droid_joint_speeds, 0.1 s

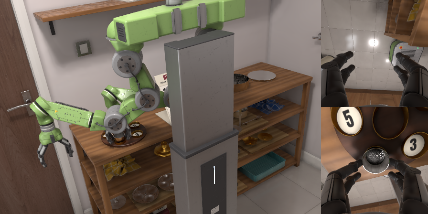R joints -55 13 27 63 134 129 -65, 353 196 50, -1 0 -100, -29 -96 0, 56, tips 18 -33 146, 18 39 148, -18 43 147, -18 -43 147. L joints 59 -20 65 68 60 -148 92, 278 526 121, 0 0 -100, 1 -100 0, 99, tips 18 58 147, 18 -58 147, -18 -58 146, -18 58 146. Torso joints 754. Base. Camera -949 656 883, 78 -44 -45, -53 -84 -9

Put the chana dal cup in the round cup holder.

[0.00, -0.02, 0.11, 0.01, -0.11, 0.16, -0.11, 0.49, 0.000, -0.026, 0.009, 0.000, 0.000, 0.000, 0.000, 0.000, 0.000, 0.000, 0.000, 0.000, 0.00, 0.00, 0.00, 0.00, 0.00, 0.00, 0.00, 0.21, 0.000, 0.000, 0.000, 0.000, 0.000, 0.000, 0.000, 0.000, 0.000, 0.000, 0.000, 0.000, 0.000, 0.000, 0.000, 0.00]
